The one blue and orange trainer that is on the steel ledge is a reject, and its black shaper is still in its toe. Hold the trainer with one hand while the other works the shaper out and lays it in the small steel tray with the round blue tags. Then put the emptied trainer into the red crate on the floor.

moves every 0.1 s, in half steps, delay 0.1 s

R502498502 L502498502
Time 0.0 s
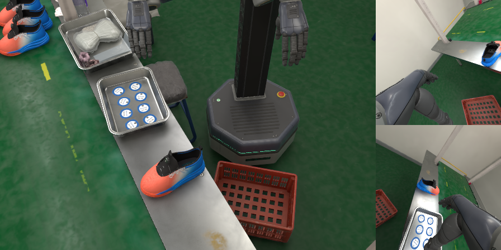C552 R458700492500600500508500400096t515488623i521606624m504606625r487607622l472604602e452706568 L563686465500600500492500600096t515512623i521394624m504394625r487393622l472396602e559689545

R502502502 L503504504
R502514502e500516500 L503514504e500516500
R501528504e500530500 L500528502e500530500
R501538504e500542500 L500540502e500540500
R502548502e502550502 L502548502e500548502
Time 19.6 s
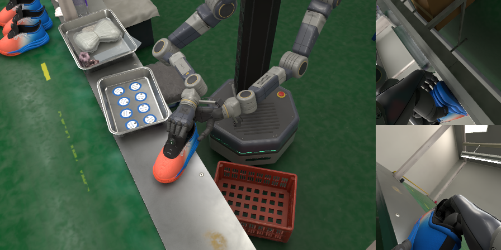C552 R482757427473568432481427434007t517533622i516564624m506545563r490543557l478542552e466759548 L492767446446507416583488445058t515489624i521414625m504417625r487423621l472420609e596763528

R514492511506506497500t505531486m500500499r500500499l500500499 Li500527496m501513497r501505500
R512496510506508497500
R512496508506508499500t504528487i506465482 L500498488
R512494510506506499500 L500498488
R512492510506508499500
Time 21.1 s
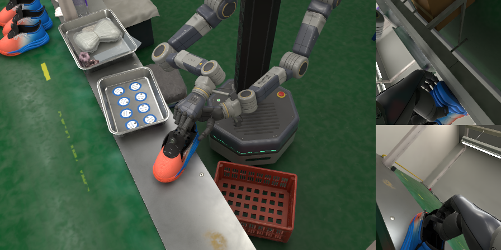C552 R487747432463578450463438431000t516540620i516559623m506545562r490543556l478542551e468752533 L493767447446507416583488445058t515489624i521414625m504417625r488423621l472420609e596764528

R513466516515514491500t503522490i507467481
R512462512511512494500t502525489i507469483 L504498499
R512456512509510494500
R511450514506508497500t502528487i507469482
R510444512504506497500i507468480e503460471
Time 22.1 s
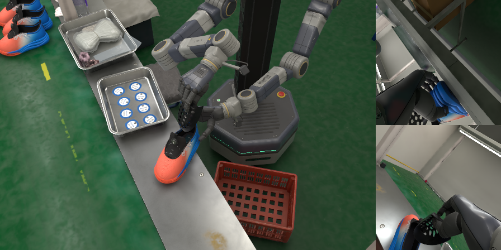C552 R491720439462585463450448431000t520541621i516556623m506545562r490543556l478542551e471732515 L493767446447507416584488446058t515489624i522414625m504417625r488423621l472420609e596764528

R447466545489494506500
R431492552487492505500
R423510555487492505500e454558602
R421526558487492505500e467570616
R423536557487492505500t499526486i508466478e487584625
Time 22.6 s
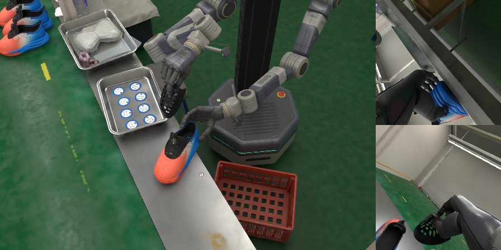C552 R476713450461578452457438435000t520541621i516556623m506545562r490543556l478542551e461738532 L493767446447507416583488446058t515489624i522414625m504417625r488423621l472420609e596764528

R423540557485492505500e509588631
R423542557485492505500e529586631
R423544557487492505500e548582623
R423544557487492505500e575586596
R425542555487492505500t499526487e594588564
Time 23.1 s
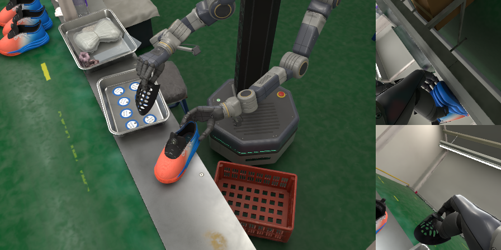C552 R454724465462569439464428440000t519541621i516556623m506545562r490543556l478542551e465761567 L493767446447507416583488446058t515488624i522414625m504417625r488423621l472420609e597764528

R431542552487494505500e593574539
R443538541489494504500e576550522
R457530531493496503500e554532508
R476520521496498503500e534520498
R490512512t498526486i508466477e522514496
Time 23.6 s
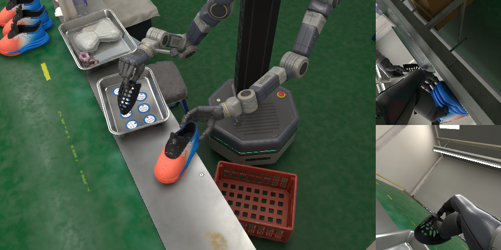C552 R437735476464561430470421447000t519541622i516556623m506545562r490543556l478542551e486778577 L493767446447507416583488446058t515488624i522414625m504417625r488423621l472420609e596764528

R497506505498500500500
hold
hold
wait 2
Rt498526487
R504498501
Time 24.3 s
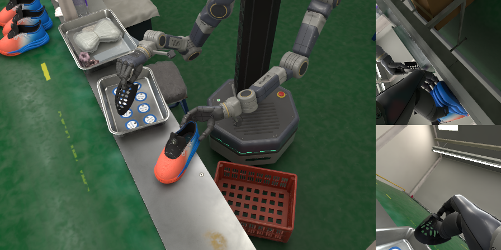C552 R435737477463560429471420448000t519541622i516556623m506545562r490543556l478542551e490780577 L493767446447507416584488446058t515488624i522414625m504417625r488423621l472420609e596764528

hold
hold
hold
R502508502 Lt502475496i499515499m500507499r500503499
R500520502e521512492 Lt500498500i500501500m500501500r500501500
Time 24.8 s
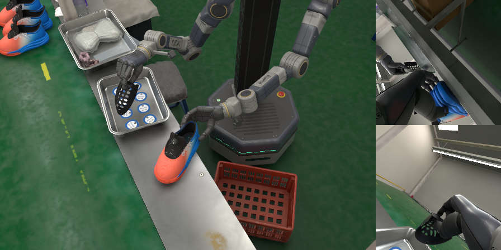C552 R435737477464560429471420448000t518541622i516556623m506545562r490543556l478542551e490780577 L493767446447507416583488446058t515488624i522414625m504417625r488423621l472420609e596764528

R500532502t498526487i508465477e536518485 Lt500501500i500499500m500499500r500499500l500498500
R502540500t498520491i506472484e544520483 Lt500502500i500497500m500497500r500497500l500497500
R502538502t499507498i502490496e544518483 Lt500502500i500496500m500496500r500496500l500496500
R503532504t501499500i500501500e538514485 Lt500508499i500493500m500493500r500490500l500492500
R503522507502500500500e528510487 Lt500514499i500487500m500486500r500484500l500485497
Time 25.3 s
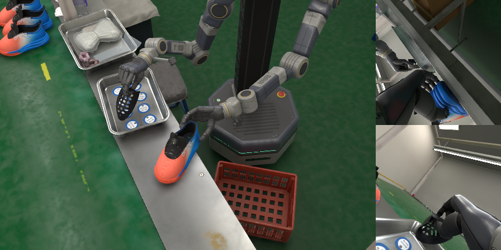C552 R435746477464560429471420448000t518540622i516556623m506545562r490543556l478542551e500784573 L493767446447507416583488446065t515492625i522410625m504414625r488420621l472417609e596764528

R504516509e520506490 Lm500489500r500485500
R506514509e519504492 Lt500506500i499497500m500495500
R506514509502500500500t500499500i500501500e519504494 L503498504t500500501i499504500l500498499
R506514511e519504494 L506498509
R509516513502500498500t499499499i500500499e523504494 L511496514i500502500
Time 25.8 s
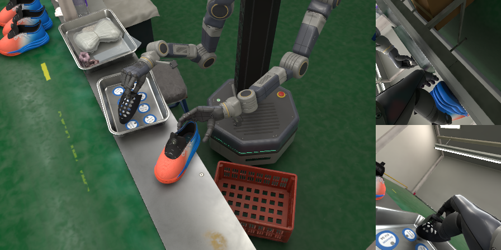C552 R436752479464561430470421446000t518538622i516559624m506545562r490543556l478542551e508787571 L493767447447507416584488446088t515505624i521402626m504402625r488402622l472403606e597765529

R509518515504500497500e527506491 L517494523
R509520517504500499500e528504488 L526494532
R512520518504500499500t497497502i499503501m500498512r500497510l501497509e529504490 L539492533502498500500
R512520518506500497500t499501501i500499501m500500505r500500504l500499504e527504491 L551488531504496499500
R510520519506500497500t500502500i500498500m500501499r500501500l500501500e523502492 L566486526506494501500
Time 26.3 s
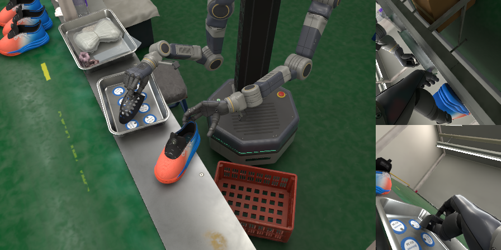C552 R438757483465564431469423444003t517535622i516562624m506544565r490542558l478540553e515788569 L499766453447508415584488447087t515504625i521402626m504402625r488402622l473404606e603771532

R509520517506500497500t502502499i501497499m500500496r500501497l500500496e521502494 L581486519508492500500
R509518517t502501498i501498498m500500498r500500498l500500497e518500497 L590486511510490500500
R509514515506500497500t501503498i501495498m500500498r500500498l500501499e514500497 L595484508510488500500
R507512513507500497500t500502499i500496499m500501497l500502498 L597484508510488498500
R507510513509500494500t500495500i500502500m500500499l500501500 L597484508510488498500
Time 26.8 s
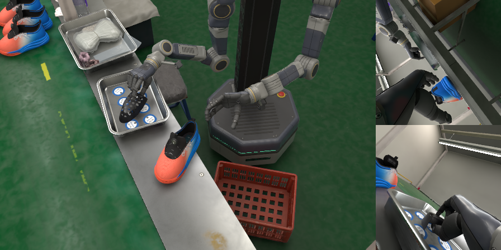C552 R441762487466567434467426441008t517532622i516566624m507544565r490542558l478541552e521789567 L521763457454515412588492453087t515504625i521402626m504402625r488402622l473404606e614780542

R507510513511500494500t499485501i500512501m500499505r500499502l500500502 L595486506510488500500
R506506509513500493500t499483501i500514501m500498507r500500504l501498505 L595486506512488500500
R506502509515500493500t499486501i500512500m500499507r500499504l501499503 L597484506512488498500
R506498509517498491500t499496501i500502500m500500505l501499505 L597484506510488498500
R506496509519498490500m500501504r499500502l501499504 L597486508510488500500
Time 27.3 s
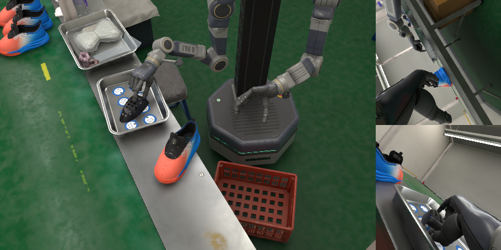C552 R442765490470576442464435433033t516514624i515581625m507543570r490542561l478540555e519789567 L548759459465525410593495463087t515504625i521402626m504402625r488402622l473404606e622784549

R505494507519500490500r499500502 L597486508512488500500
R505484507517500491500r500500502 L597484506512490500500
R505474507513500493500r500500502l500500501e455492488 L597484506510490500500
R506464509507500497500r500500502 L597484506510488498500
R506454509 L597484506512488498500
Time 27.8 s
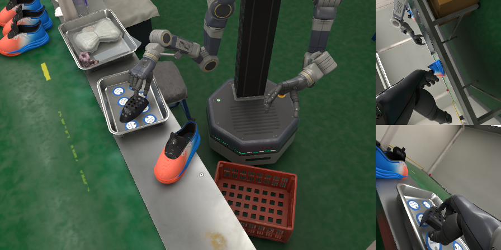C552 R444762492478586455459450424032t515514625i515579625m507544574r490541564l479539559e508787566 L575756461475534409596499472087t515504625i521402626m504402625r488402622l473404606e627786553

R507440513r500499501 L597484506512488500500
R510430519r500499501 L595484506510488500500
R512424522498500500500 L595484506510488498500
R515424524496500501500 L595486508512488498500e511490473
R512438520496500503500 L587486506510490498500
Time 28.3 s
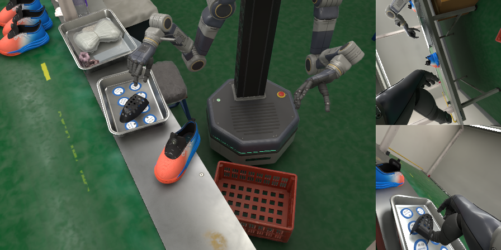C552 R446746496478587455459450424032t515514625i515579625m507544574r490540566l479539560e493782563 L602752463485543411599500483087t515504625i521402626m504402625r488402622l473404606e631785550

R507456515 L572488505508492500500
R503476507 L552492504506494501500
R503492504 L531494504504496499500
L517498503
hold
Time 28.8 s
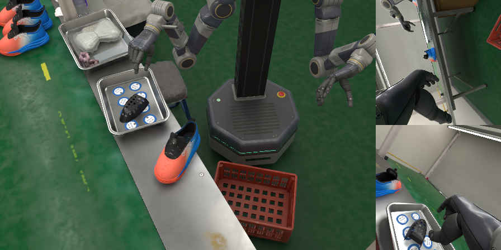C552 R447736499477586454459449424032t515514625i515579625m507544574r490540566l479539560e484778562 L619750464491550414600500490087t515504625i521402626m504402625r488402622l473404606e634782545

hold
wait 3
R498498502 L500500500
hold
hold
hold
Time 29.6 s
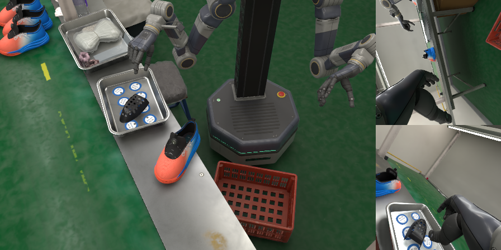C552 R447736499477586454459449424032t515514625i515579625m507544574r490540566l479539560e484778562 L620750464492550414600500490087t515504625i521402626m504402625r488402622l473404606e634782544

Ri500501500m500500501
Rt500494501i501508502m499501512r500499505l500499501
Rt500485501i503518501m498509532r499501524l502497513
Rt500478499i505519500m498537546r497527549l499509538
Rt500481497i504517497m498559535r498561547l493542546
Rm500550516r499559527l491562527
Rt500495499m500524501r500533505l495552503
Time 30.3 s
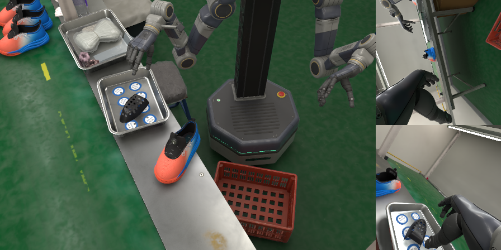C552 R447736499477586454459449424082t515493624i520601626m504579623r488567618l477550601e484778562 L620750464492550414600500490087t515504625i521402626m504402625r488402622l473404606e634782544

Rm500509500r500514498l500524494
Rr500508499l500510495
Rm500502500
Rt500501500i500497501m500498499r500499500l500499501
R506496497500498500500t500504501i500494501m500495499r500495500
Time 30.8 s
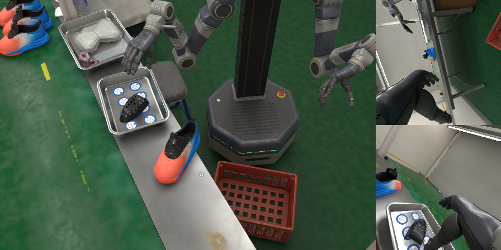C552 R447736499477586454459449424096t515488623i521606624m504606626r488607622l472604603e484778562 L620750464492550414600500490087t515504625i521402626m504402625r488402622l473404606e634782544

R508494490500494502500t500505501m500495500
R516488479505486505500t500508502i500496501m500499501r500497500
R524482467508480509500t500502500i501500500m500498500
R531478457508474511500
R535476450509470513500m500498500
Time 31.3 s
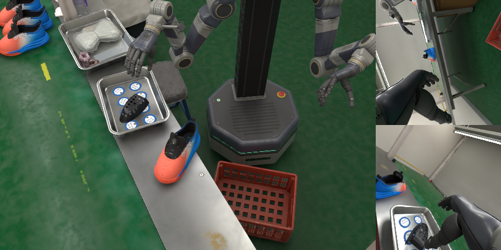C552 R450734494478586455469450419090t515495625i521599626m504602625r488601622l472601604e480775560 L620750464492550414600500490087t515504625i521402626m504402625r488402622l473404606e634782544

R537476448510468512500t500499500e459462477
R538478446510468512500
R540484445511468514500
R542492443511466514500
R542498441510466512500
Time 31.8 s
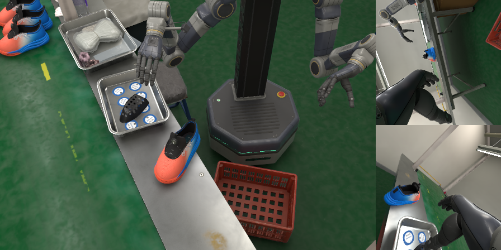C552 R460728479481589458501457410091t515493624i521600625m504600625r488601622l472601604e470765552 L620750464492550414600500490087t515504625i521402626m504402625r488402622l473404606e634782545

R542500441510468512500
R544502441510468512500
R543502439509468515500
R543502439509466515500
R544502441510466512500
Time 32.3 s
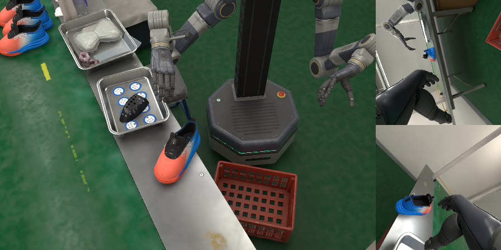C552 R472729462482591462534469411091t515493624i521600625m504600625r488601622l472601604e467757541 L620750464492550414600500490087t515504625i521402626m504402625r488402622l473404606e634782545

R542504443510468512500e496462456
R540506443510468512500e498462458
R537514448509468513500 L500498502
R533524457509470513500
R525538469509472513500
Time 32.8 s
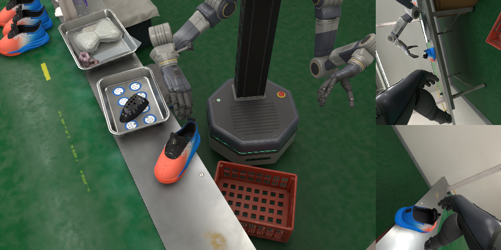C552 R483732446482592466564484424091t515493624i521600625m504600625r488601622l472601604e467747529 L620750464492550414600500490087t515504625i521402626m504402625r488402622l473404606e634782544

R518548478508472511500
R513552485508474509500
R512548488508478509500
R509536492505484507500
R507524497503488506500
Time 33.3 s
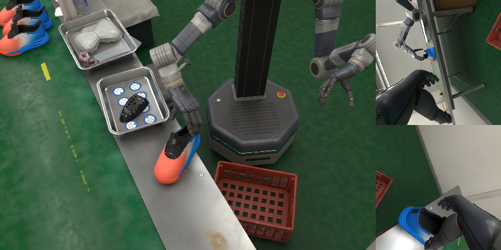C552 R488745439481593469582498442091t515493624i521600625m504600625r488601622l472601604e470747524 L620750464492550414600500490087t515504625i521402626m504402625r488402622l473404606e634782544

R504512499
hold
R500498502500500500500
hold
hold
R500502500
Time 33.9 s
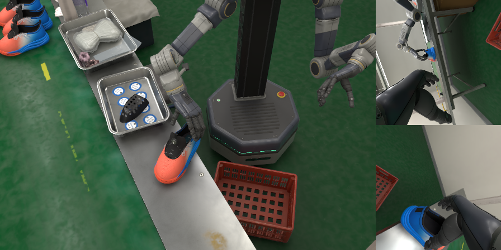C552 R489748438481593470585500447091t515493624i521600625m504600625r488601622l472601604e471747524 L620750464492550414600500490087t515504625i521402626m504402625r488402622l473404606e634782544

R500510500
R500524498
R497536494
R495538495
R497534496t500502500i500497500m500498500l500501500
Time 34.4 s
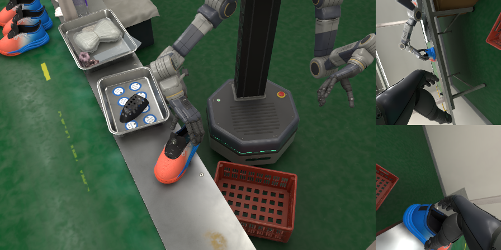C552 R488755437481593470585500447091t515493624i521600625m504600625r488601622l472601604e472750525 L620750464492550414600500490087t515504625i521402626m504402625r488402622l473404606e634782544

R497526496t500511500i500489500m500490500r500491500l500495503e502508508
R500518498t500513500i500487500m500488500r500489500l500491504
R500510500t500511500i500488500m500488500r500489500l501490504
Rt500512500i500488500m500488500r500489500l501492503
Rt500512500i500495500m500498500r500493500l500493501
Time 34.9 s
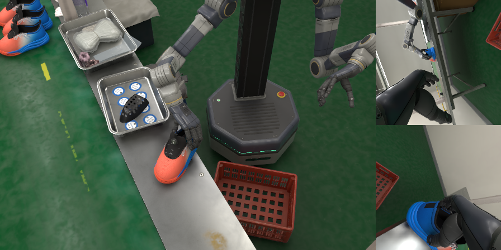C552 R487760436481593469585500447068t515504624i521587625m504588625r488589622l472591608e472753527 L620750464492550414600500490087t515504625i521402626m504402625r488402622l473404606e634782545

Rt502530497i499488500m500496499r500498500
Rt503547490i499480498m500492498r500496499
Rt503548489i499478497m501489498
Ri500474496m501486498l500498500
hold
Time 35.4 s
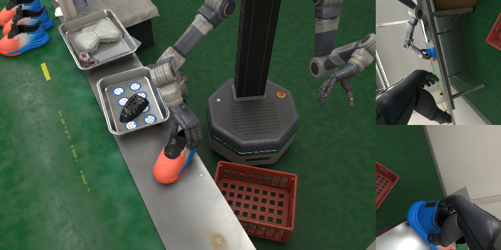C552 R487760436480593470585500447065t516508624i521587625m504588625r487587622l472585609e472753527 L620750464492550414600500490087t515504625i521402626m504402625r488402622l473404606e634782545

hold
Rr500494500
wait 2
R500500502
R500496502498500500500
R505488503496500503500
R507478505496500503500
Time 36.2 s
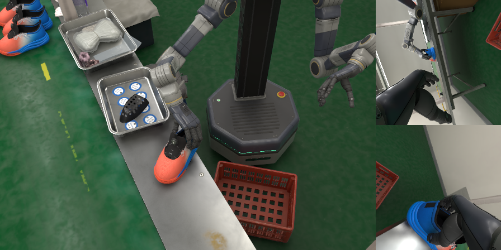C552 R487760436480593469585501447065t516507625i521587625m504588625r487587622l472584609e472753527 L620750464492550414600500490087t515504625i521402626m504402625r488402622l473404606e634782545

R516466509494500503500
R527458513494502503500
R544458518496506503500
R562464525496508503500
R579474530498512500500
